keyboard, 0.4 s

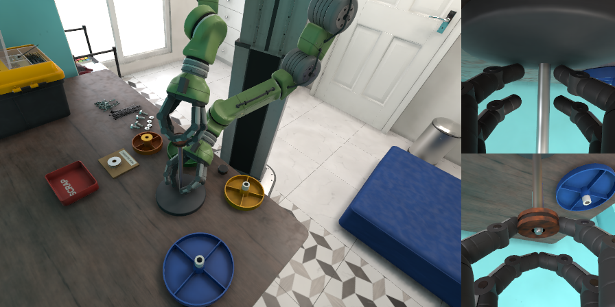R -78 393 438, -19 80 -56, 95 0 -32, 29, tips 20 -22 145, 18 23 145, -18 5 138, -18 -4 138. L -80 586 449, -42 54 -73, 87 1 -49, 27, tips 18 22 145, 18 -21 144, -18 -25 146, -18 25 146. Base. Camera 632, 9 69 71, 99 -12 0

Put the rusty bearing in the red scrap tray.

R> a2 r1 w1 e14 x15 L> z8
